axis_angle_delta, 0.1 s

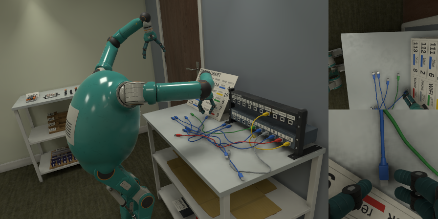R 591 -139 850, 1 4 -100, -51 86 3, 26, tips 0 -22 146, 12 21 147, -12 21 147. L 457 206 1234, 17 5 -98, 95 -27 15, 126, tips 0 75 145, 12 -74 147, -12 -74 147. Base. Camera -367 -1173 1413, 49 80 -35, 82 -56 -11

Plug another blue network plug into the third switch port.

right position: -0.2 -0.1 -2.2; rotation: 0.03 -1.00 0.00 0.7; gripper: 2.6; thumb: 0.0 0.0 0.0; index: 0.0 0.0 -0.1; middle: 0.0 0.0 0.0
left position: 0.0 0.0 0.0
base: 0.0 0.0 0.0
